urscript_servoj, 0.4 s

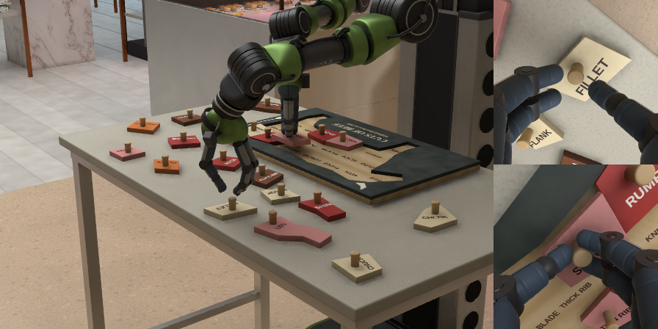R joints -26 -22 113 15 -60 152, 329 -78 916, -6 -7 -100, -64 -76 9, 2, tips 0 -10 145, 12 9 146, -12 10 146. L joints -6 24 62 31 -66 118, 627 122 912, -4 7 -100, 50 -86 -8, 21, tips 0 19 145, 12 -18 146, -12 -19 147. Torso joints 794. Base. Camera 1424 1324 1475, -54 -77 -34, -82 58 -2
servoj([-0.4545, -0.3789, 1.9786, 0.2680, -1.0506, 2.6583]) # right
rq_move(250) # right
set_thumb([0.000, -0.010, 0.145]) # right
set_index([0.012, 0.009, 0.146]) # right
set_middle([-0.012, 0.010, 0.146]) # right
servoj([-0.1026, 0.4103, 1.0788, 0.5366, -1.1566, 2.0610]) # left
rq_move(213) # left
set_thumb([0.000, 0.019, 0.145]) # left
set_index([0.012, -0.018, 0.146]) # left
set_middle([-0.012, -0.019, 0.147]) # left
set_torso([0.794])
set_base([0.000, 0.000, 0.0000])

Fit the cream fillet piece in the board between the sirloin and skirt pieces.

servoj([-0.4513, -0.3630, 1.9242, 0.2841, -1.0283, 2.6261]) # right
rq_move(255) # right
set_thumb([0.000, -0.004, 0.143]) # right
set_index([0.012, 0.006, 0.145]) # right
set_middle([-0.012, 0.005, 0.144]) # right
servoj([-0.1028, 0.4286, 0.9689, 0.5559, -1.0729, 2.0055]) # left
rq_move(229) # left
set_thumb([0.000, 0.015, 0.145]) # left
set_index([0.012, -0.014, 0.146]) # left
set_middle([-0.012, -0.014, 0.146]) # left
set_base([0.000, 0.000, 0.0002])
